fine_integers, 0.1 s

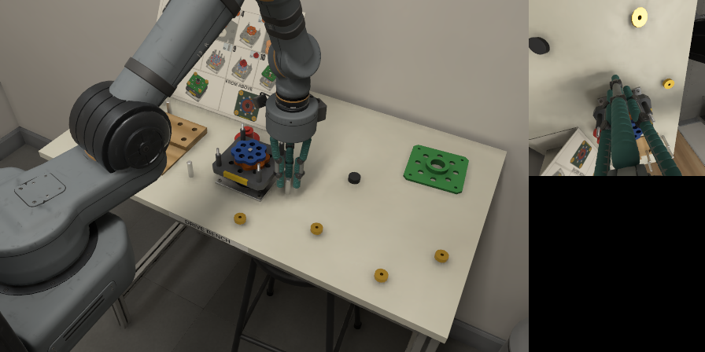R 547 -130 47, 0 0 -100, -90 -44 0, 25. Base. Camera -147 -461 781, 63 36 -69, 49 -87 0
54660,-12970,4697,26679,-16557,34,2467,0,0,0

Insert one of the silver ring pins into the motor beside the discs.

54660,-12970,4697,26690,-16547,58,671,1,3,0
